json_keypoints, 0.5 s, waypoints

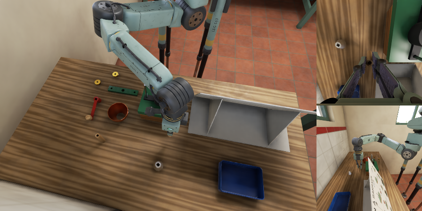R 713 3 121, -1 0 -100, -100 2 1, 16. Base. Camera 932 11 725, -45 -11 -89, -19 98 -2
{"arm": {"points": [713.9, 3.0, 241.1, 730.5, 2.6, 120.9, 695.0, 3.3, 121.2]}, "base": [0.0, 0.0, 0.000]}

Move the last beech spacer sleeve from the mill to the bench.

{"arm": {"points": [724.4, 3.6, 203.7, 739.3, 2.5, 83.7, 708.7, 3.1, 83.8]}, "base": [0.2, 0.3, 0.000]}
